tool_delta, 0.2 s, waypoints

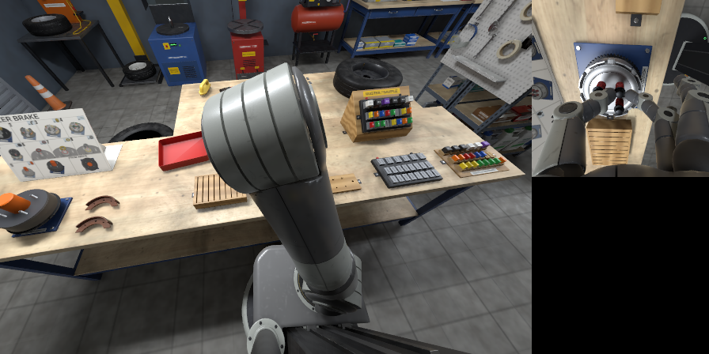R 79 617 462, 0 100 0, 16 0 -99, 14, tips 0 -19 175, 30 94 177, 0 18 178, -30 95 176. Camera 745, 0 82 58, 100 0 0

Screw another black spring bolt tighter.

R500499495500500500504t500496501i500500500m500500500r500500500
